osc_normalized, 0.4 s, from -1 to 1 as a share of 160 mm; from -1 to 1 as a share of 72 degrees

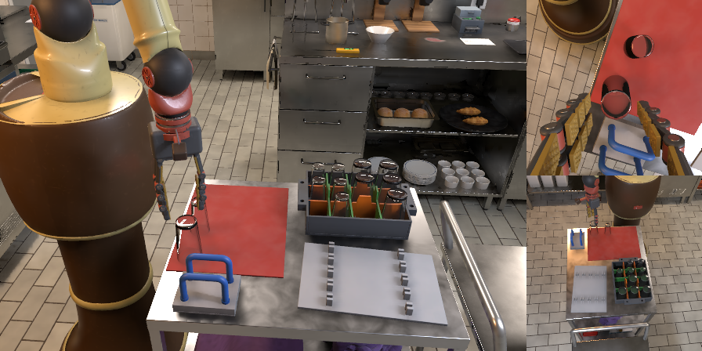R 315 -314 146, 0 0 -100, 96 28 0, 57. Base. Camera 461 -1072 699, 2 84 -54, 100 -2 0

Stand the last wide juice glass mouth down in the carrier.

[0.007, 0.001, -0.046, 0.000, 0.000, 0.000, 0.13, 0.000, 0.000, 0.000]
